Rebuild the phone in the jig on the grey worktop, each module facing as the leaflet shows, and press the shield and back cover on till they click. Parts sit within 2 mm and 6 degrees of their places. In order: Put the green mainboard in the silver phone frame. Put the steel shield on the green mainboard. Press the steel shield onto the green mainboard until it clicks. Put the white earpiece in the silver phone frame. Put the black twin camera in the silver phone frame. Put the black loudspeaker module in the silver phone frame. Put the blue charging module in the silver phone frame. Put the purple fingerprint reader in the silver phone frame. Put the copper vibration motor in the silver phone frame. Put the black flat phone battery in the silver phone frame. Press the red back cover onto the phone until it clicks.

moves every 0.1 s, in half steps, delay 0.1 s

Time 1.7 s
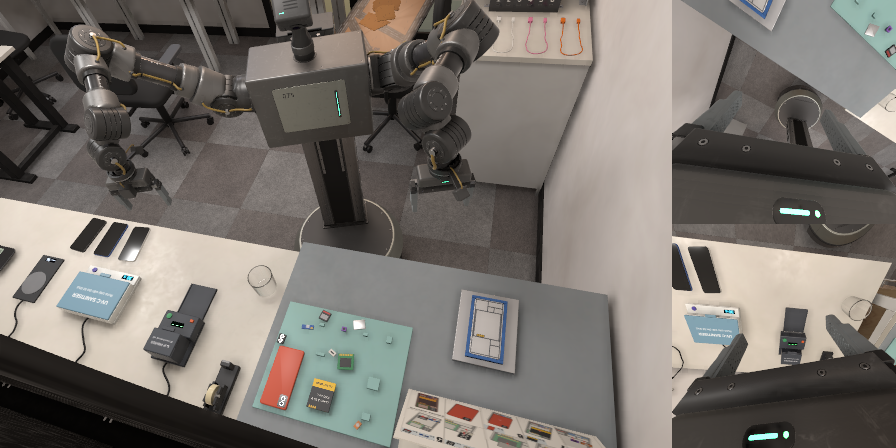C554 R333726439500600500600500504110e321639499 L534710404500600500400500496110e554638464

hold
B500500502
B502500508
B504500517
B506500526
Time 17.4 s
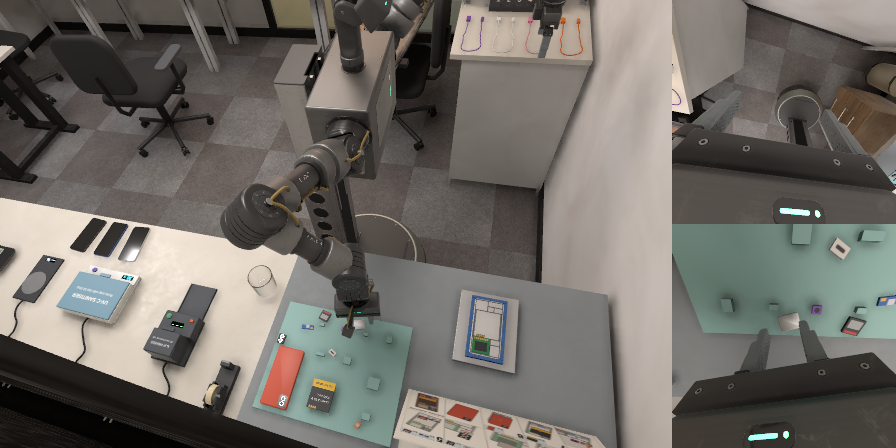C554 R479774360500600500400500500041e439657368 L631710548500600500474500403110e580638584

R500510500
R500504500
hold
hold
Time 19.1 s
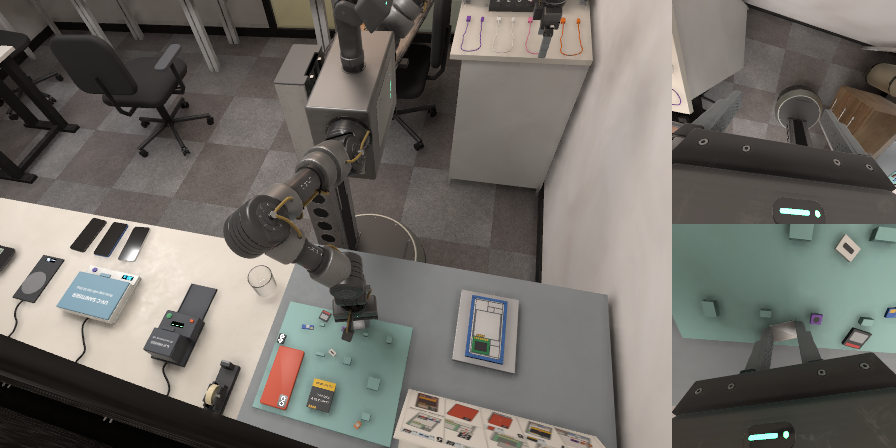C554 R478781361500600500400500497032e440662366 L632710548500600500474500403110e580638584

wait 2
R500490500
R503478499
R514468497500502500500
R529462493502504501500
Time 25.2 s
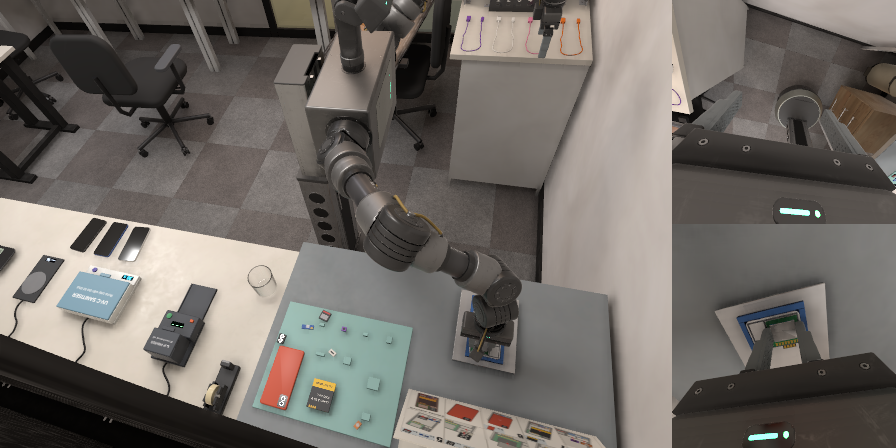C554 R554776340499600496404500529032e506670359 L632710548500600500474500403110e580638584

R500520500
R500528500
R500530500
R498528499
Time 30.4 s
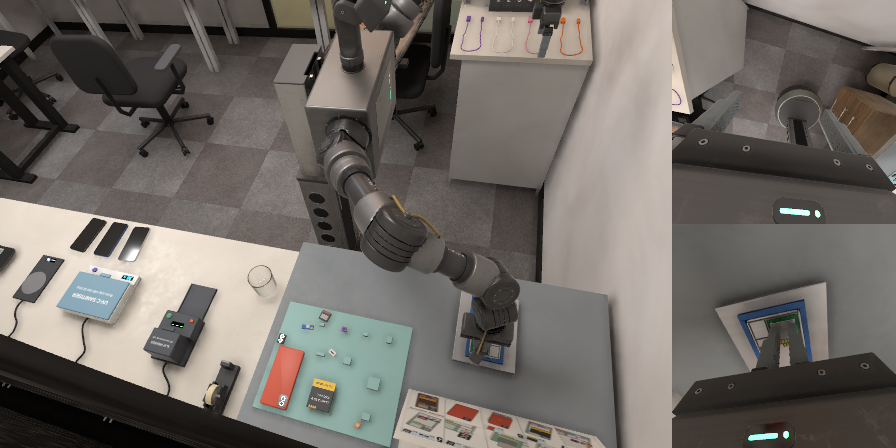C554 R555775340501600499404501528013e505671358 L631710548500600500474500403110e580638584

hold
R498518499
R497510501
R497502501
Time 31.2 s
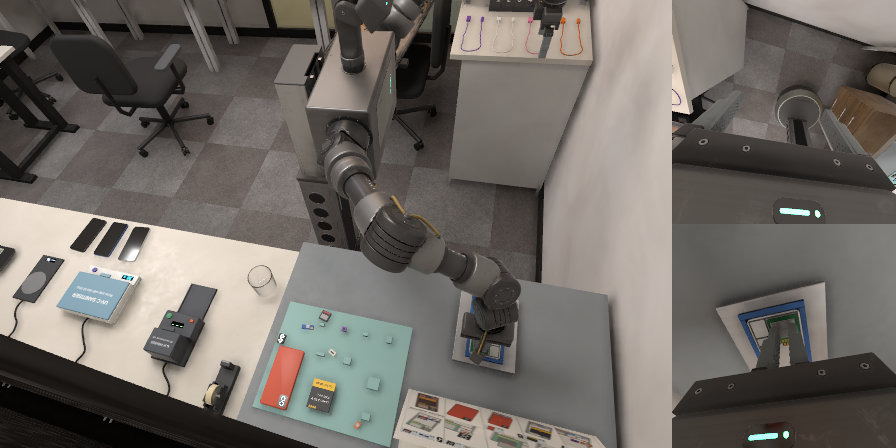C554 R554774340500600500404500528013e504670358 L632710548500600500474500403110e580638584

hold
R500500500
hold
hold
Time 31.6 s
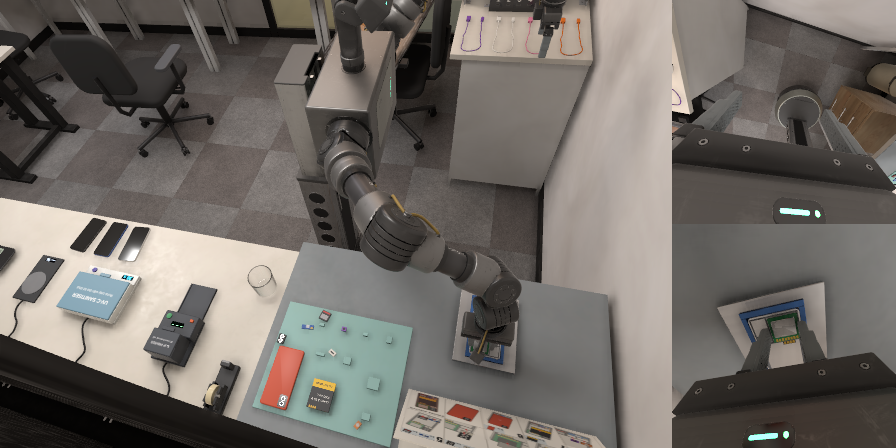C554 R554773340500600500404500528038e504670359 L632710548500600500474500403110e580638584

hold
hold
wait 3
R500504500
R500508500
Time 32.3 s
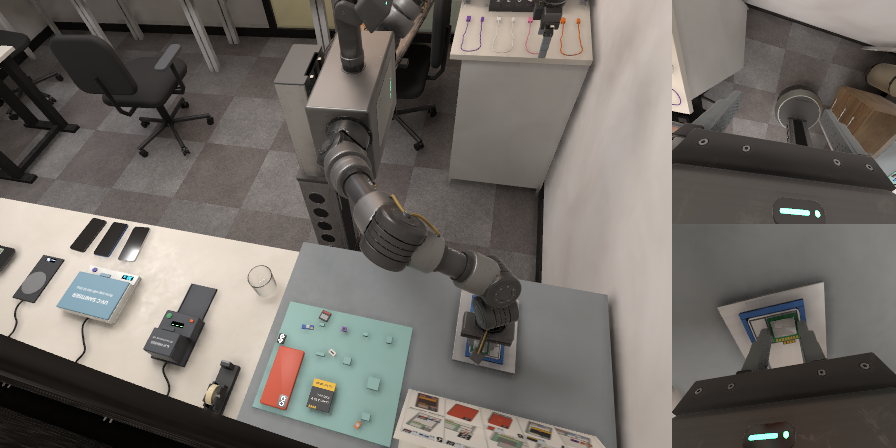C554 R554773340500600500404500528038e504669359 L632710548500600500474500403110e580638584

R500510500
R500510500
hold
R499504502
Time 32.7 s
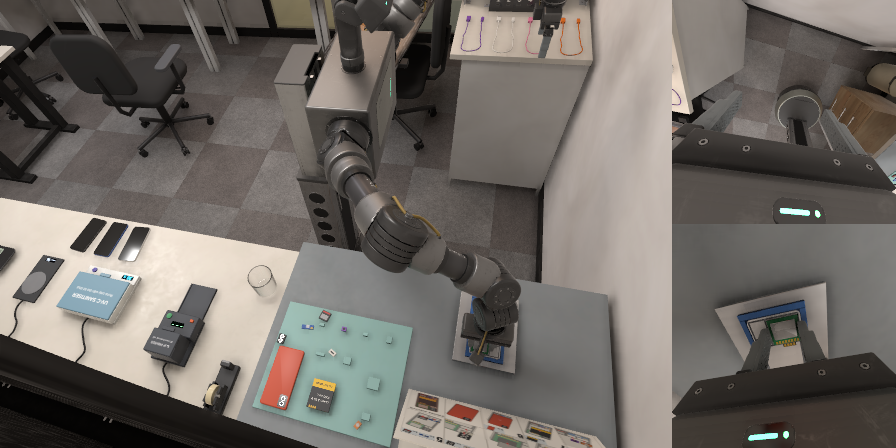C554 R554775340500600500404500528038e505670358 L632710548500600500474500403110e580638584

hold
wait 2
R498500499500500500483
hold
hold
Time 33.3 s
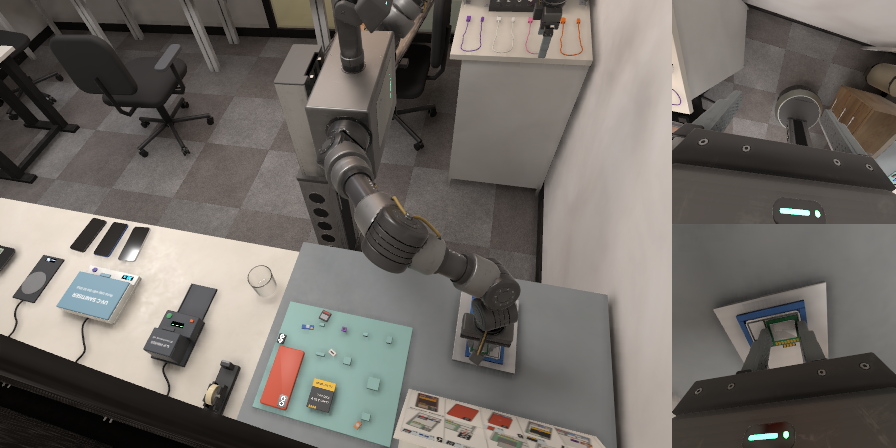C554 R554776340500600500404500528038e505671358 L632710548500600500474500403110e580638584

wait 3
R500498500
R500496500
R500494500
hold
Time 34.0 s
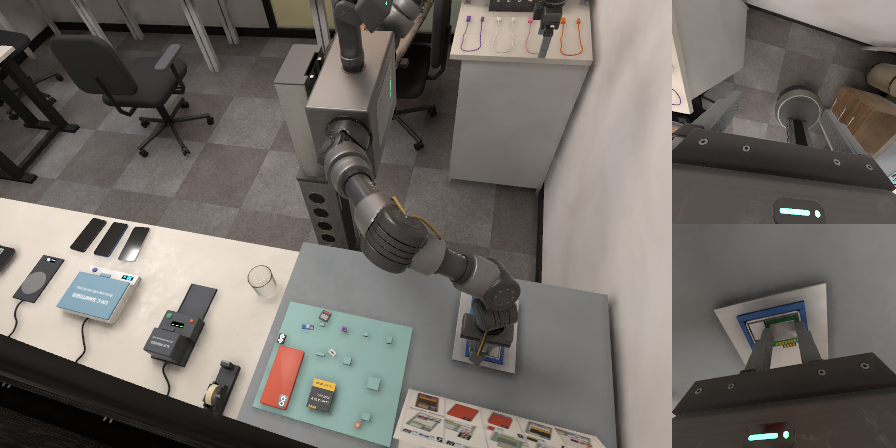C554 R554775340500600500404500528032e504671358 L632710548500600500474500403110e580638584

hold
hold
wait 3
R500502500
R500504500
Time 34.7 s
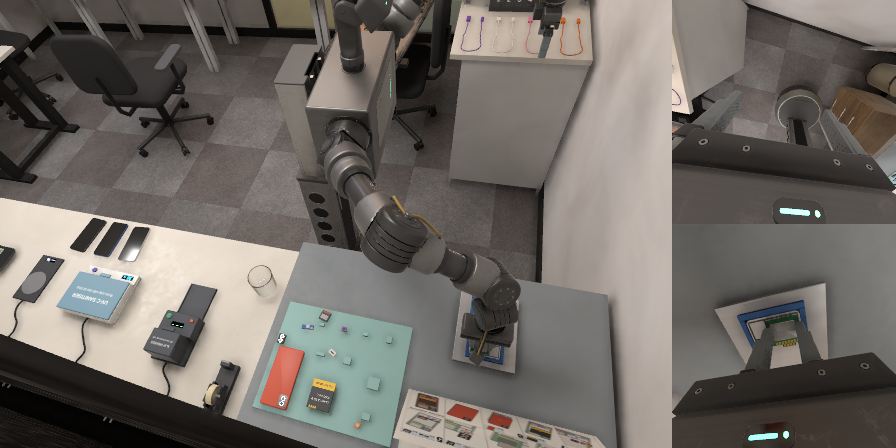C554 R554775340500600500404500528032e504670358 L632710548500600500474500403110e580638584

hold
R499500502500500500510
R499500502500500500505
hold
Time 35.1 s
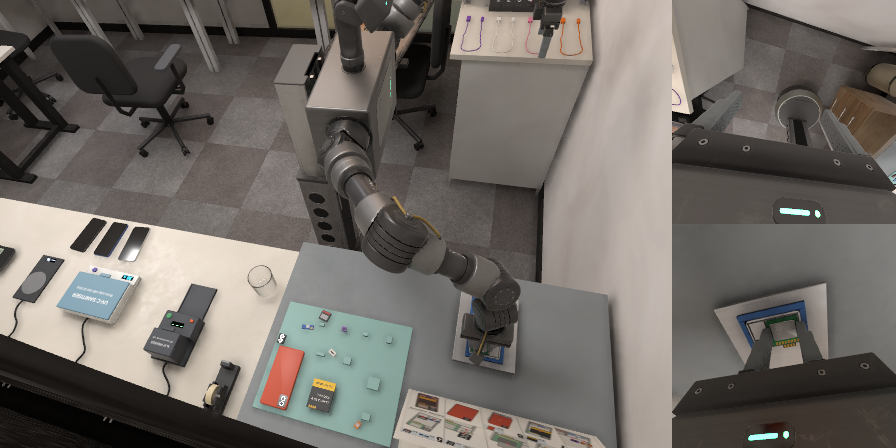C554 R554775340500600500404500528041e505671358 L632710548500600500474500403110e580638584

hold
hold
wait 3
R500490500
R497480501
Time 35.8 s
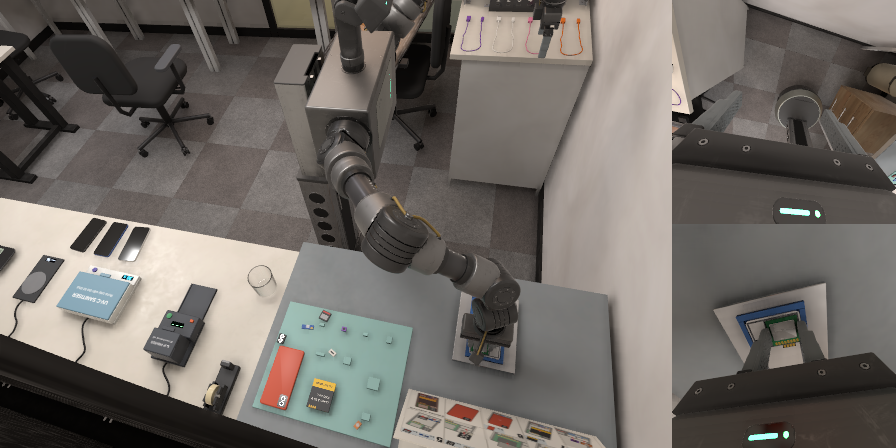C554 R554775340500600500404500528037e505671358 L632710548500600500474500403110e580638584

R486476500500496500500
R468476500500490500483
R447476500500482500500
R426478499500476500500
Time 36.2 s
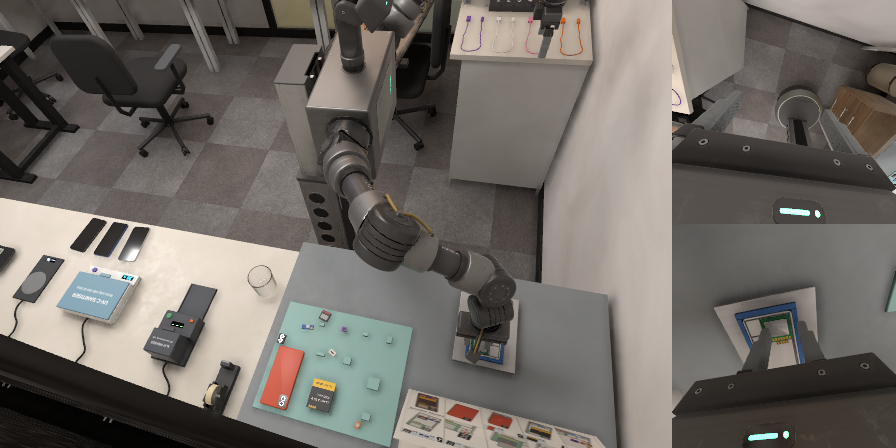C554 R549770340500600500402500522027e498667358 L632710548500600500474500403110e580638584

R405486499500468500500
R389494500500464500500e384512482
R384500501500462500500
R382500503502460501500e386512498
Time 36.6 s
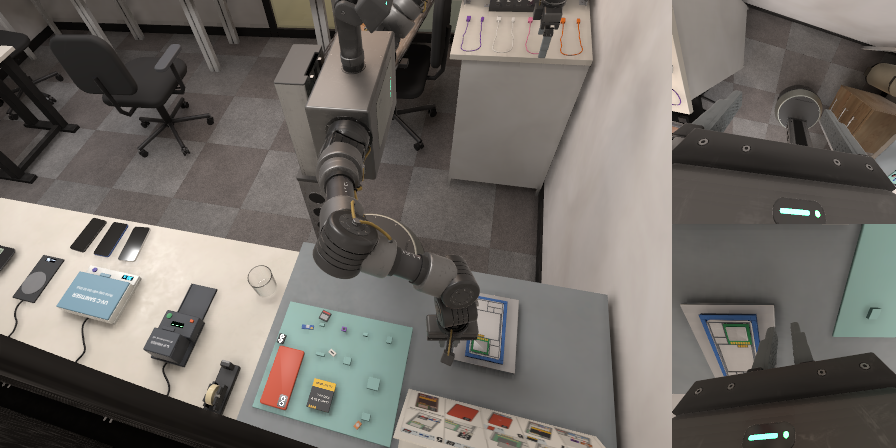C554 R531768340501600500400501502020e482667355 L632710548500600500474500403110e580638584

R384500501501460503500e400490512
R381500502499460502500e411470525
R381500502499460502500
R379498501499460502500
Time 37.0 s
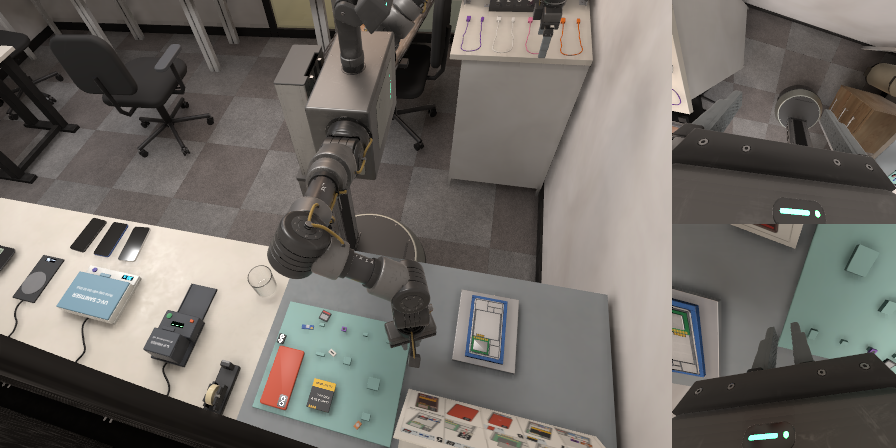C554 R508769341501600500404501474020e460667357 L632710548500600500474500403110e580638584

R380498499501462503500
R380500499502462501500
R382504500500462500500
R384508501500462500500
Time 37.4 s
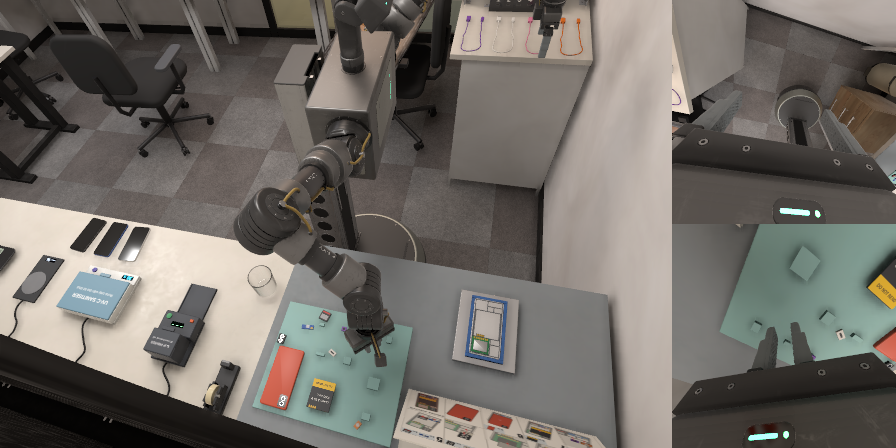C554 R484769341500600500414500449020e446658365 L632710548500600500474500403110e580638584

R396516500500466500500
R413522500500470500500
R435526500499478502500
R454526500499484502500
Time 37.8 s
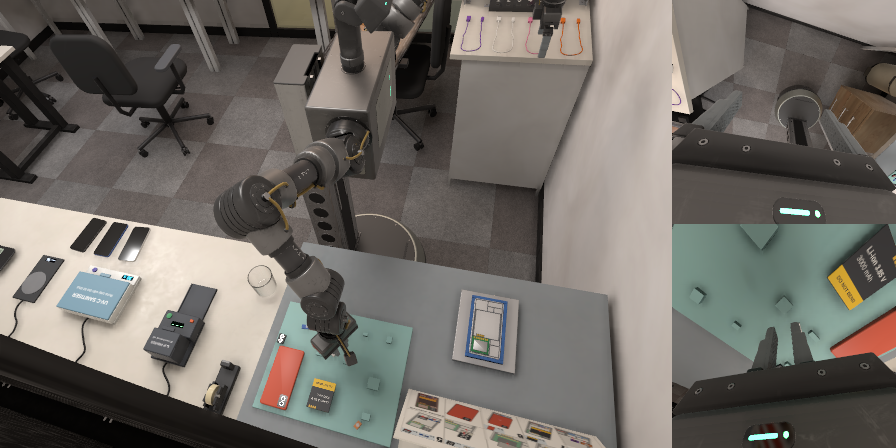C554 R464772341501600500428501430020e438654371 L631710548500600500474500403110e580638584

R476524500
R490518501
hold
hold
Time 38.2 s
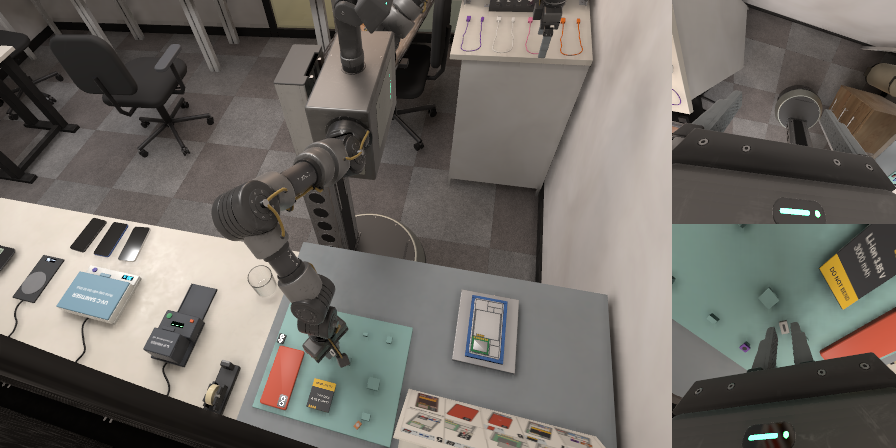C554 R460777341500600500432500427020e436656371 L632710548500600500474500403110e580638584

R502500501
hold
hold
hold
R500506500
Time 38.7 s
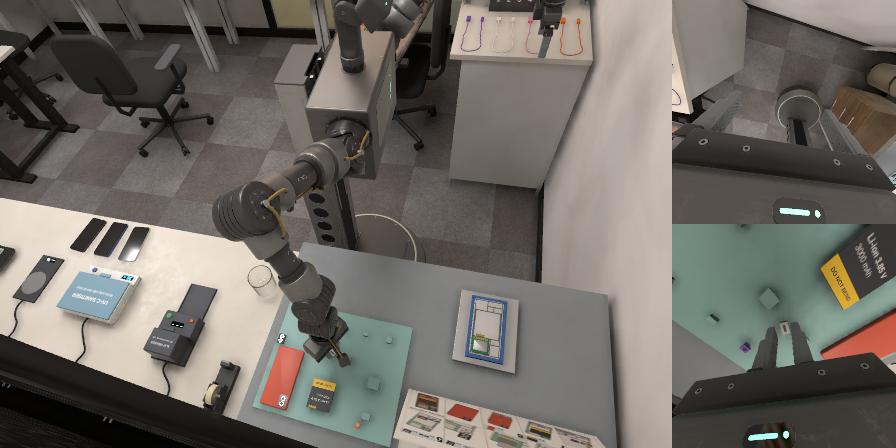C554 R460777342500600500432500427020e436656371 L632710548500600500474500403110e580638584

R500514500
R500516500
R500514500
R500510500
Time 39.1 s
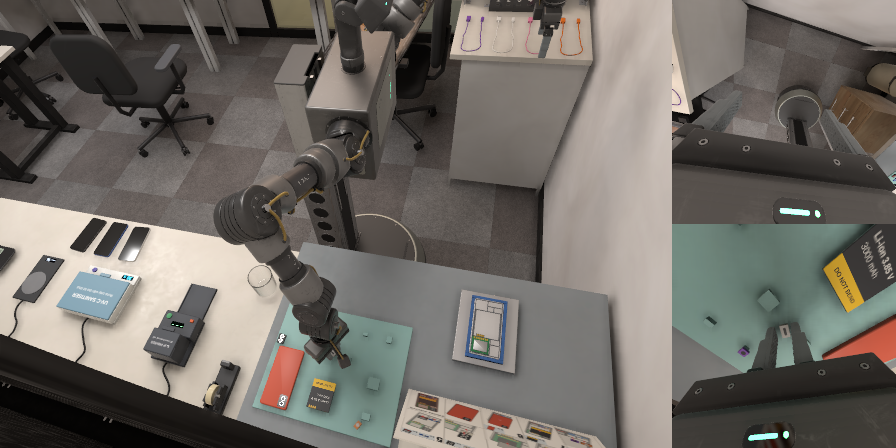C554 R460779341500600500432500427020e436658370 L632710548500600500474500403110e580638584

hold
hold
hold
R500500500500498500489
hold
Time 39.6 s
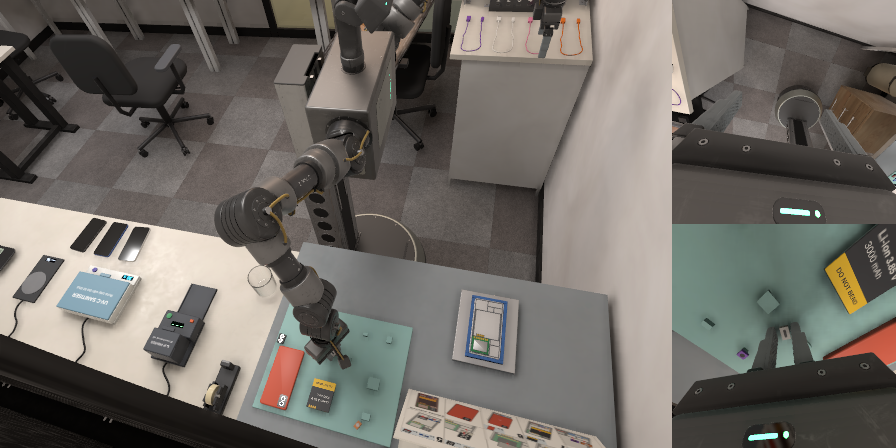C554 R460780342500600500432500427020e436659369 L632710548500600500474500403110e580638584

hold
hold
hold
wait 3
R500490500
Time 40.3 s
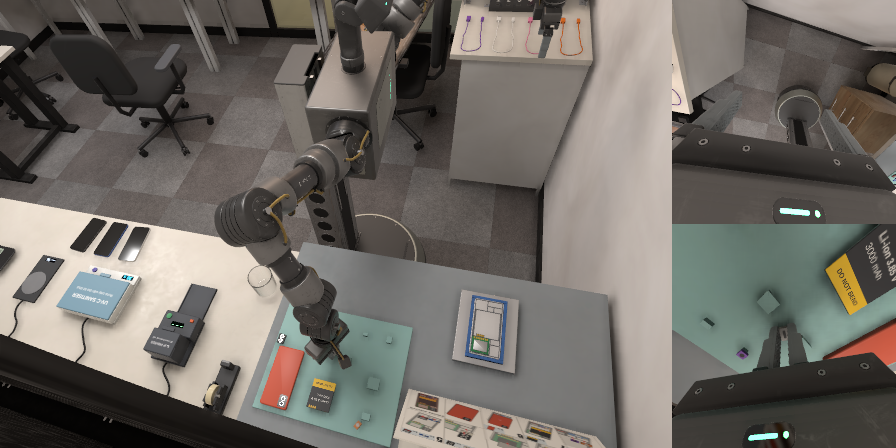C554 R460780341500600500432500426011e437659369 L632710548500600500474500403110e580638584

R502480501
R513468502
R531462501500496500500
R553460500500494500500
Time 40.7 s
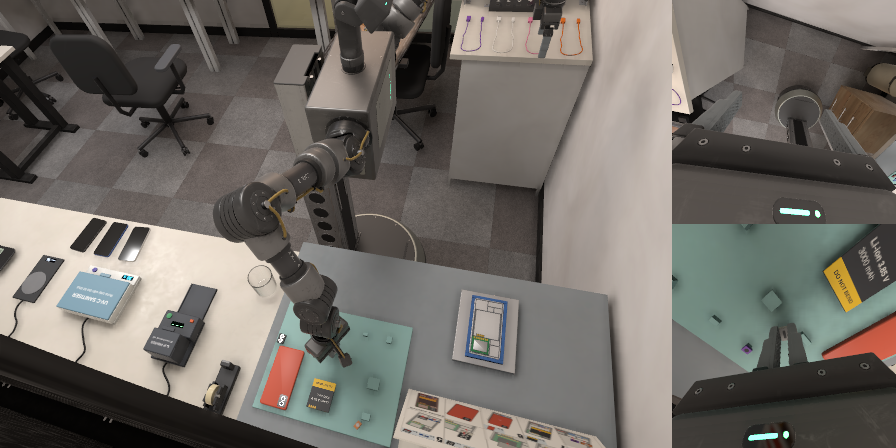C554 R461776342500600500432500426011e437656371 L631710548500600500474500403110e580638584

R572464500502490501500
R593472502502488501500
R607482502500486500500
R614492502500486500500
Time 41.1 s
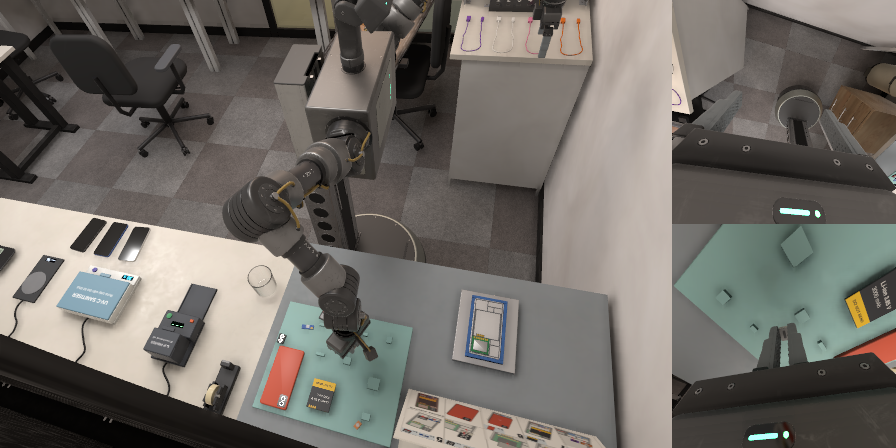C554 R477769342500600500438500422011e442653369 L632710548500600500474500403110e580638584

R615496500501486498500
R615500500501486498500
R617500502500486500500
R616500503500486500500
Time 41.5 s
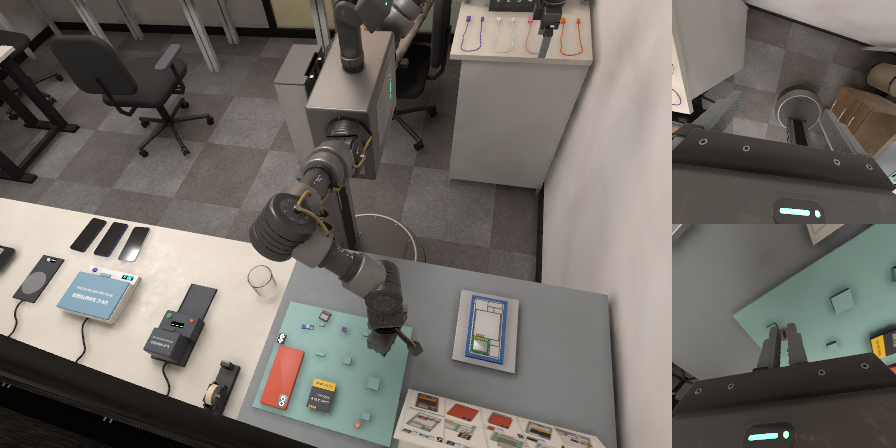C554 R500768341500600500446500416011e454659362 L632710548500600500474500403110e580638584

R617500502500484500500
R617498502498484499500
R617498502498486499500e606498497
R617498502499486497500e615488508
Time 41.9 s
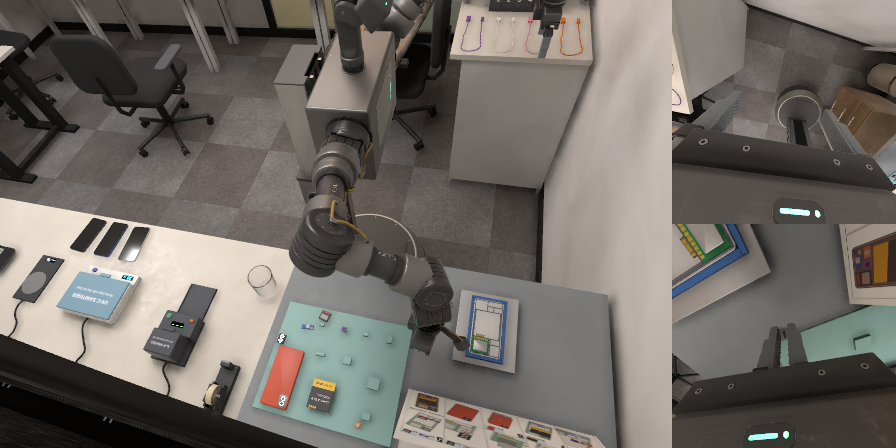C554 R523769341499600500455500411011e471665356 L632710548500600500474500403110e580638584

R619498503499484497500
R619500503499484497500
R616502503501486498500
R604506503501486498500
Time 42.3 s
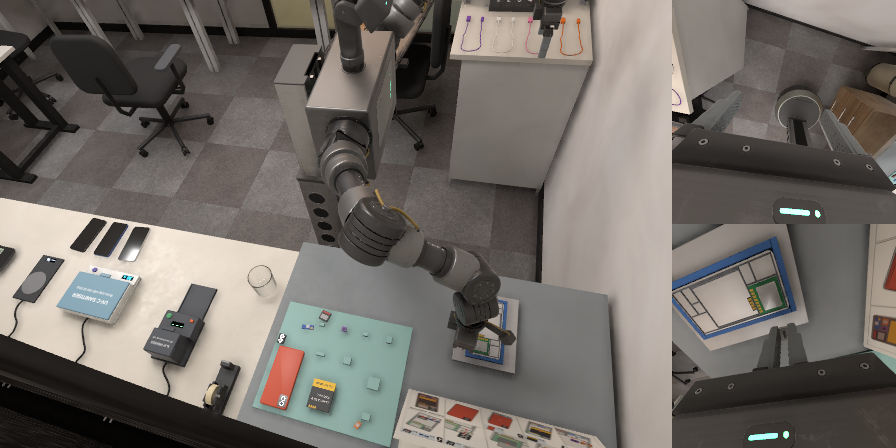C554 R546769341499600500464500407011e495663359 L632710548500600500474500403110e580638584

R588512501499488497500
R565516500499492497500
R544516499498494499500
R523516498
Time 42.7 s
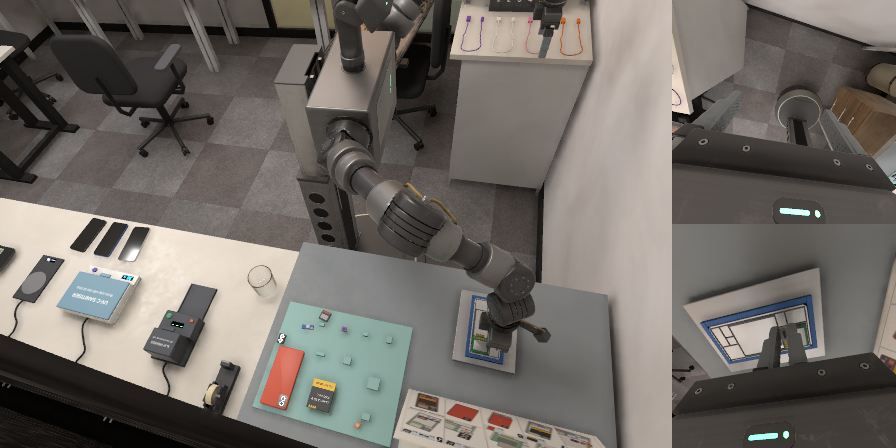C554 R563772342500600501471500404011e513666363 L632710548500600500474500403110e580638584

R507516500
hold
R500502500
hold
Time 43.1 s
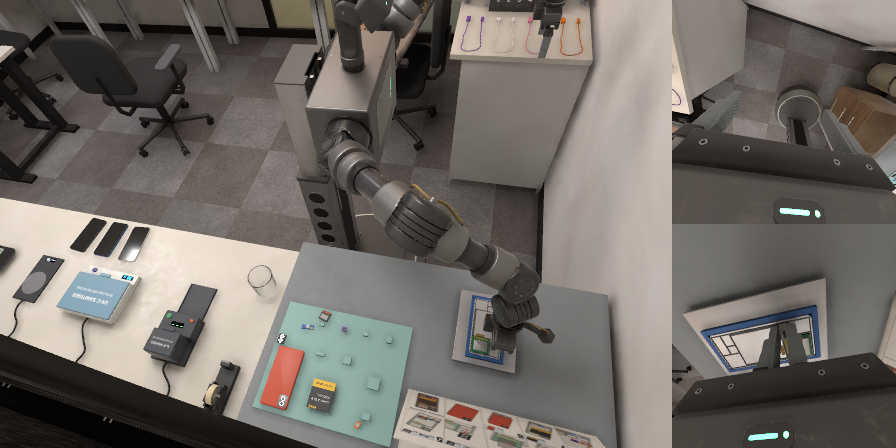C554 R565774342500600500472500404011e516668364 L632710548500600500474500403110e580638584

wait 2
R500504500
R500506500
R500508500
R500506500501500498500
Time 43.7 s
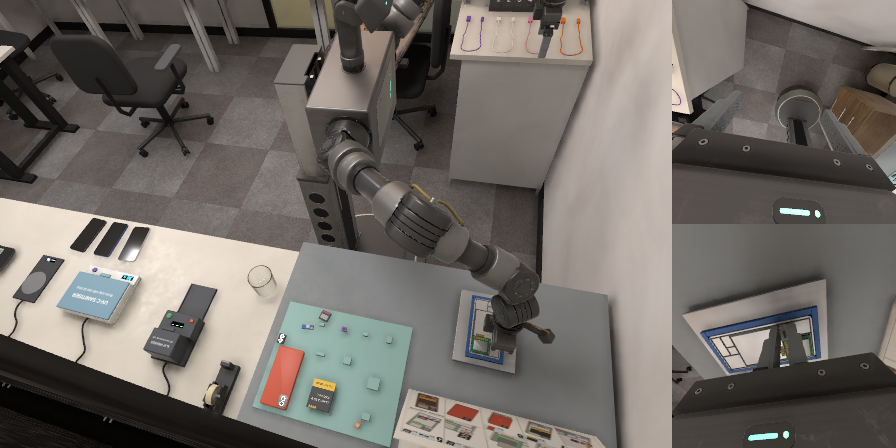C554 R565775341500600500472500404011e516669364 L632710548500600500474500403110e580638584

hold
R500502500
hold
R500502500500500500505
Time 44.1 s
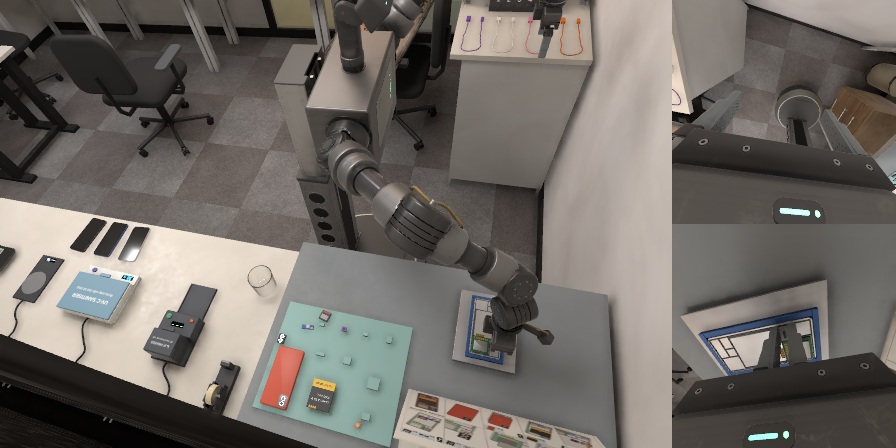C554 R565776341500600500472501404011e516669363 L632710548500600500474500403110e580638584

hold
hold
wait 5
R499490502
R497480501500502500500
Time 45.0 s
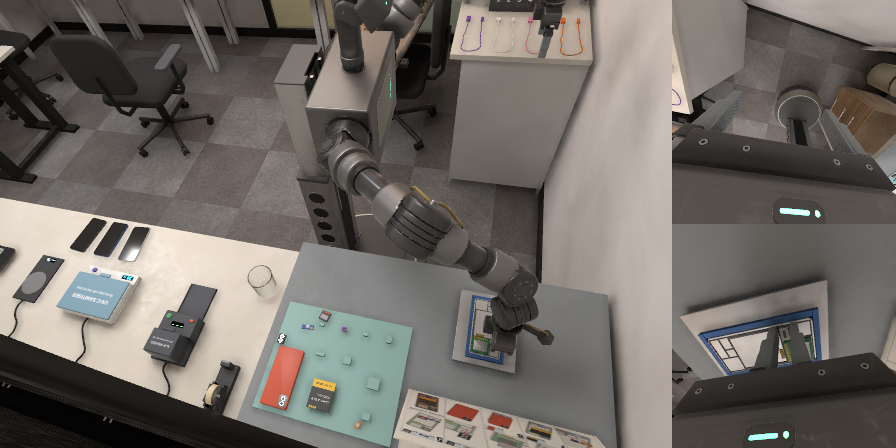C554 R565776341500600500472500404016e516670363 L632710548500600500474500403110e580638584

R484474502500510500500
R467474502500520500518
R445474504500534500500
R425476505499546502500
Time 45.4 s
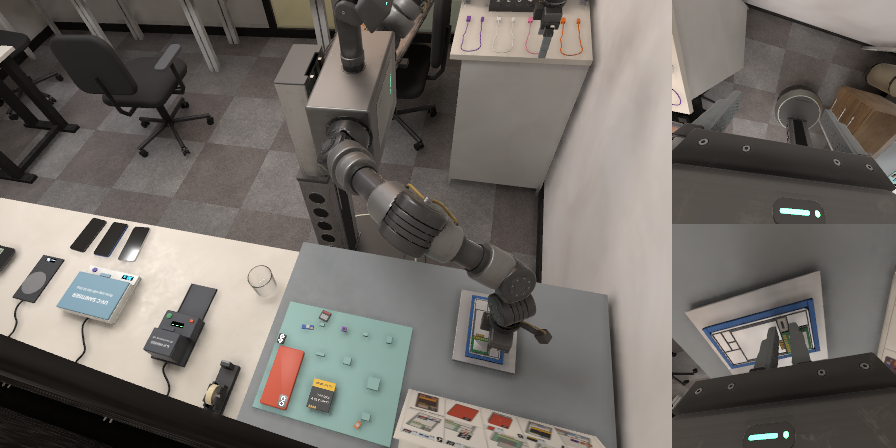C554 R562772342501600500466501406016e512666363 L632710548500600500474500403110e580638584

R403484507500560500500
R391492508500570500500
R381498509502576501500e368528467
R381500509502576501500
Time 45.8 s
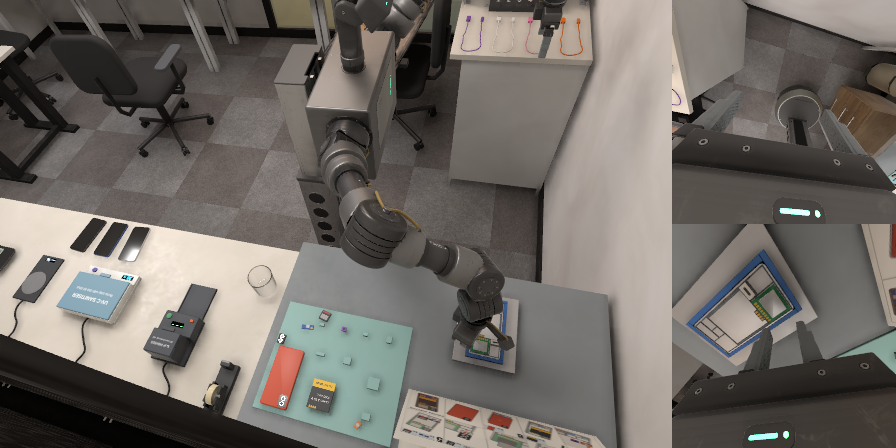C554 R541768343501600500427501431034e485667356 L632710548500600500474500403110e580638584

R385502510502572501500e373538485
R390502510501570503500e391510501
R388500509501572503500e410476519
R382498510501576503500e412458530
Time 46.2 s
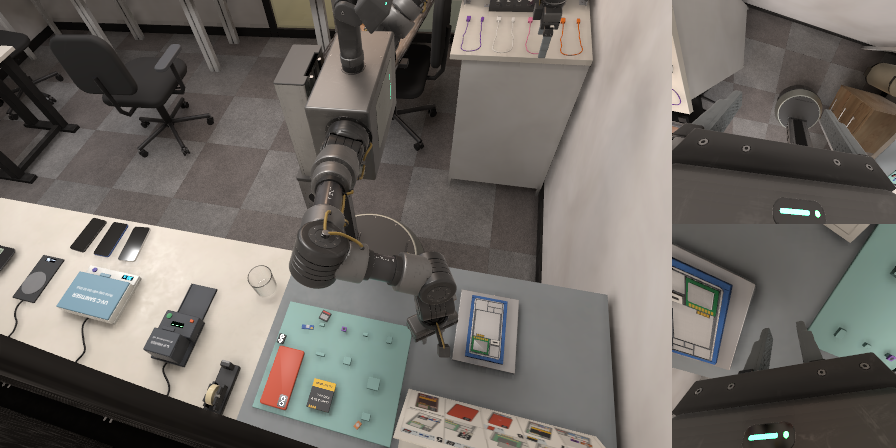C554 R521769345501600500405501469034e466672354 L631710547500600500474500403110e580638584

R380498511499576502500
R378500509499576502500
R378500509502576501500
R379500508502576501500
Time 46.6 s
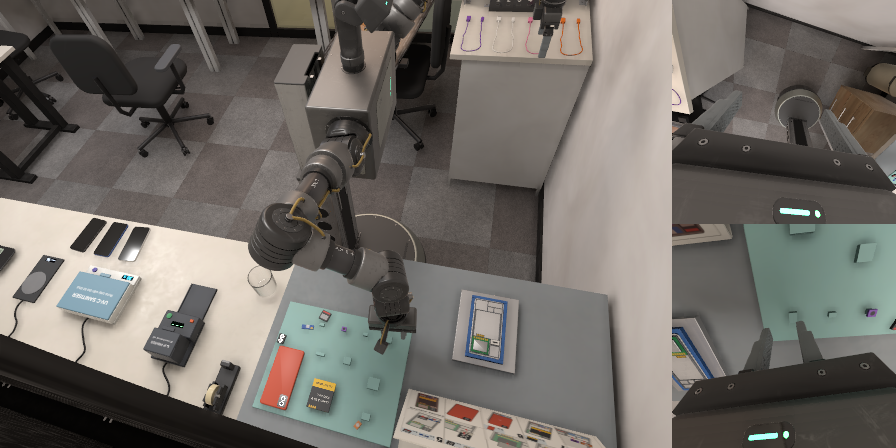C554 R498768348501600499402501520034e449663361 L632710548500600500474500403110e580638584

R381498509502576501500
R380498511499576502500
R380498511499576502500
R380500511500574500500
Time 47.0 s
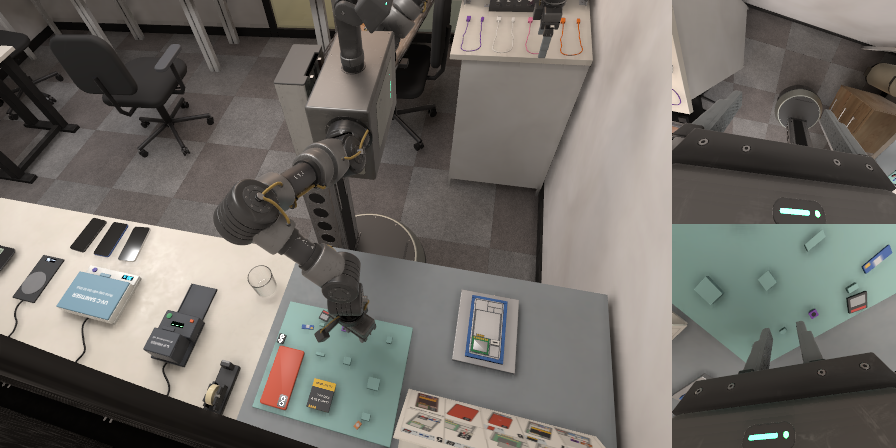C554 R471768350500600499431501573034e431654375 L632710548500600500474500403110e580638584

R381500509502576501500
R381500509502576501500
R381502509500576500500
R382506510500574500500
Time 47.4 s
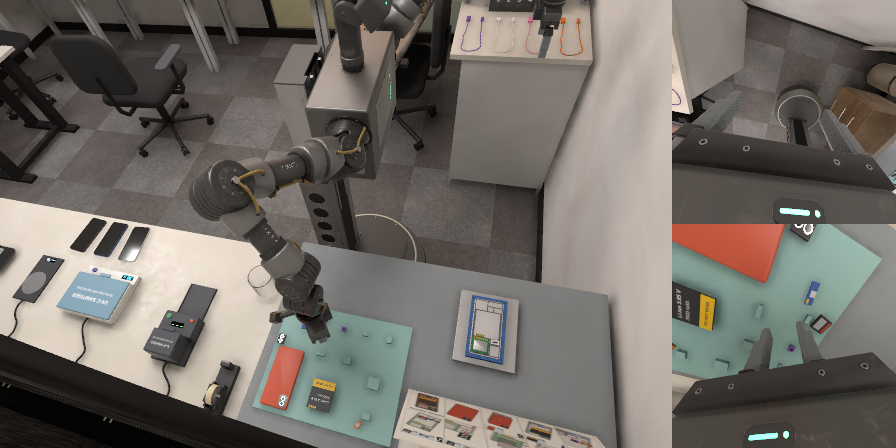C554 R450769352500600500471500596034e422652384 L631710548500600500474500403110e580638584

R395514509500566500500
R411520507502556501500
R432524505501544503500
R449526504501532503500
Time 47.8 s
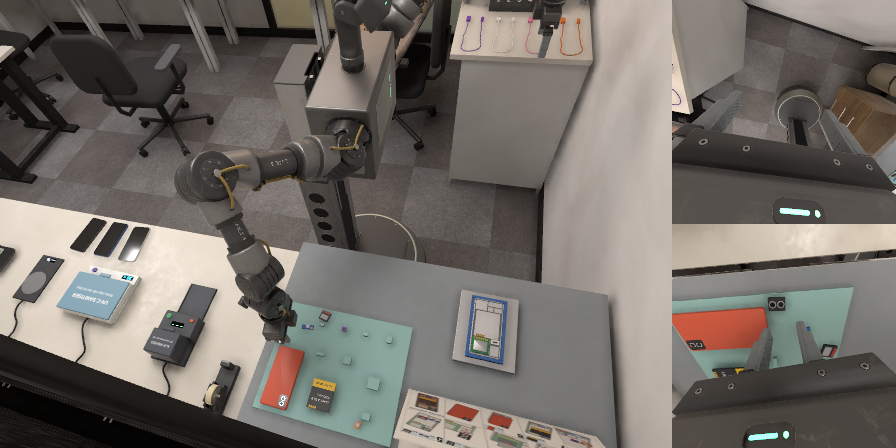C554 R428771354501600500518500598034e412654392 L631710548500600500474500403110e580638584

R470522502499518502500
R490518501
R498510499
R503506499500500500500
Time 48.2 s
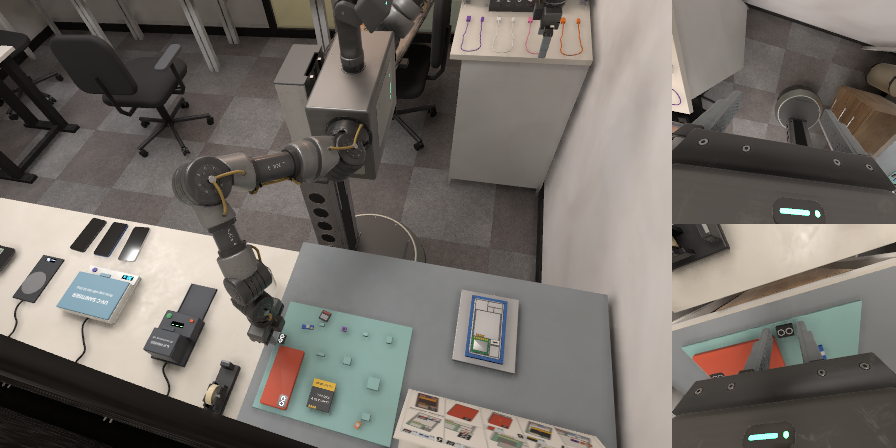C554 R421776355500600500533500594034e409658393 L631710548500600500474500403110e580638584

R500500500
hold
hold
hold
R500508500
